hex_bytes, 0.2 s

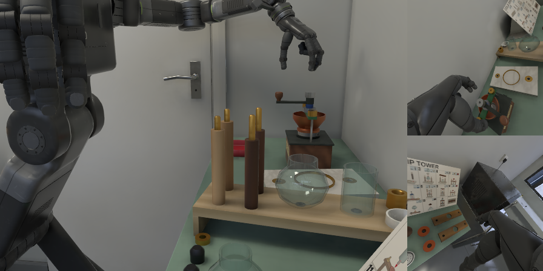R -111 29 279, 0 100 0, 36 0 -93, 96, tips 15 -12 123, 21 106 124, 4 106 125, -13 107 122, -28 104 102. L 266 76 1006, 0 100 0, -72 0 70, 75, tips 15 -2 124, 24 -91 125, 6 -91 125, -10 -40 66, -21 -39 59. Base. Camera 377, -1 26 96, 100 3 0

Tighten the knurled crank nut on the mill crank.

7FD7FE7FF80080080000080080080080080080080080080080080080080080080081D8277D98097FA7BC393800800800800800800800800800800800800800800800800800800
